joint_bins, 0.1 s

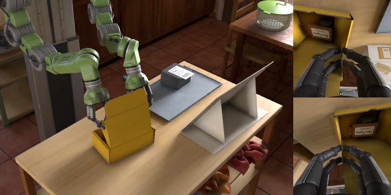R joints -13 -2 60 58 32 -114 -35, 614 -98 158, 39 -1 -92, 9 100 3, 0, tips 18 -6 146, 18 8 146, -18 7 146, -18 -7 146. L joints -15 -6 70 48 28 -109 -34, 612 87 159, 39 2 -92, -11 99 -2, 0, tips 18 6 146, 18 -8 146, -18 -7 146, -18 7 146. Torso joints 752. Base. Camera 1579 -599 1068, -66 48 -59, 57 82 3

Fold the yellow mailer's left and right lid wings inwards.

126 114 123 145 114 148 120 0 128 128 128 128 128 128 128 128 128 128 128 128 126 110 125 148 115 150 120 1 128 128 128 128 128 128 128 128 128 128 128 128 128 128 128 128
